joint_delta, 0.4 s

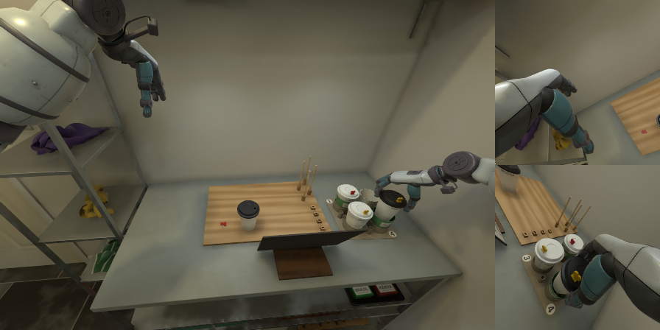R joints 91 82 -101 81 117 -40 -45, 623 -660 173, 0 -4 -100, 88 47 -1, 83, tips 21 6 154, 33 111 154, 9 109 154. L joints 90 39 -47 100 56 -103 43, 743 196 561, 0 0 -100, -100 0 0, 119, tips 22 14 152, 30 -130 154, 6 -130 154. Torso joints 553. Base. Camera 137 -10 749, 81 -10 -58, -12 -99 0

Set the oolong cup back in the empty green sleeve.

R497479445476558554444485t500509501i499495500m500496500 L507501503503502496501500 T498 B500500500
